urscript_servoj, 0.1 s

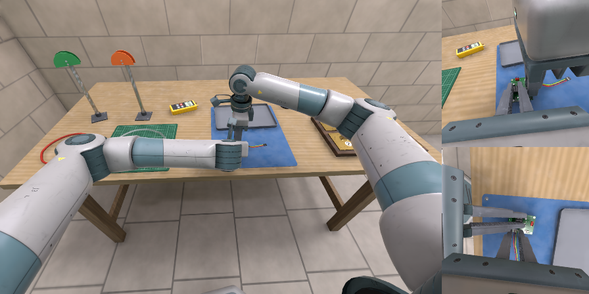R joints 77 35 -74 98 -99 99 -16, 627 -188 28, 0 1 -100, 97 -23 0, 18. L joints 75 4 -95 106 -159 89 91, 641 -150 27, 78 -19 -60, -23 -97 0, 14. Torso joints 596. Camera 132 -18 523, 70 -15 -70, -21 -98 0
servoj([1.3523, 0.6186, -1.2989, 1.7064, -1.7315, 1.7265, -0.2871]) # right
rq_move(220) # right
servoj([1.3159, 0.0619, -1.6545, 1.8514, -2.7764, 1.5543, 1.5911]) # left
rq_move(227) # left
set_torso([0.596])

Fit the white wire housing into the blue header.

servoj([1.3582, 0.6169, -1.3004, 1.7095, -1.7286, 1.7359, -0.2817]) # right
rq_move(211) # right
servoj([1.3147, 0.0633, -1.6545, 1.8520, -2.7706, 1.5525, 1.5904]) # left
rq_move(255) # left
set_torso([0.595])
